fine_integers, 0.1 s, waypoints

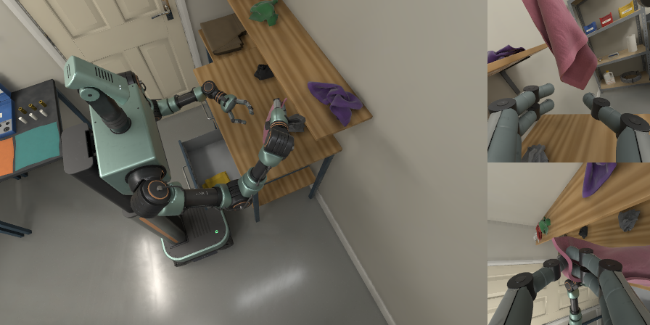R 574 -62 1335, 39 81 -44, 6 -50 -86, 0, tips 0 -8 146, 12 5 148, -12 5 147. L 504 121 1074, 47 -88 -7, -80 -39 -46, 37, tips 0 28 146, 12 -27 146, -12 -27 146. Base. Camera 286 -612 2148, 10 43 -90, 93 -35 -6
57366,-6223,133480,-20523,1757,-4608,0,0,-827,14574,1151,453,14826,-1152,450,14669,50364,12139,107421,14491,-14382,18219,3716,0,2755,14577,1151,-2670,14647,-1152,-2673,14621,0,0,0

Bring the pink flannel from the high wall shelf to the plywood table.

56915,-6116,133401,-20571,660,-4985,0,0,1537,13297,1152,-1674,13711,-1152,-1308,13748,51796,11718,107647,14021,-14006,17511,3735,0,2783,14584,1152,-2673,14710,-1152,-2706,14655,4,4,-2
